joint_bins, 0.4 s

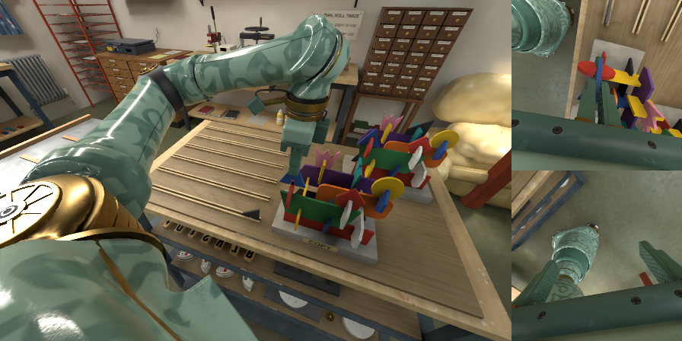R joints 150 63 -123 124 154 -112 91, 354 -290 293, 0 0 -100, 0 -100 0, 110. L joints 101 54 -76 119 150 -132 51, 398 233 253, 0 0 -100, 90 43 0, 5. Torso joints 357. Base. Head 46 41. Camera 118 61 522, 52 54 -66, 72 -69 0

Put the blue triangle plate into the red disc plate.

128 128 128 128 128 128 128 255 122 129 129 130 121 131 125 1 128 128 128 128 128 128
